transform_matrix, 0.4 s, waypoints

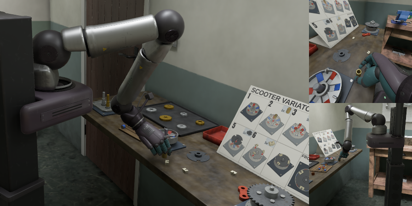R 408 -201 30, 51 -14 -85, -26 -97 0, 17, tips 14 24 125, 15 69 126, 6 44 75, -10 40 66, -22 39 59. Base. Camera -611 -820 624, 79 52 -33, 57 -82 7
matrix: 0.817 -0.261 0.515 0.408 -0.222 -0.965 -0.137 -0.201 0.533 -0.003 -0.846 0.030; gripper: 0.017; thumb: 0.014 0.024 0.125; index: 0.015 0.069 0.126; middle: 0.006 0.044 0.075; ring: -0.010 0.040 0.066; little: -0.022 0.039 0.059
base: 0.000 0.000 0.000

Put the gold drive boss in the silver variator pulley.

matrix: 0.819 -0.263 0.509 0.408 -0.227 -0.965 -0.134 -0.200 0.527 -0.005 -0.850 0.030; gripper: 0.006; thumb: 0.014 0.032 0.125; index: 0.015 0.063 0.126; middle: 0.006 0.043 0.075; little: -0.021 0.039 0.060
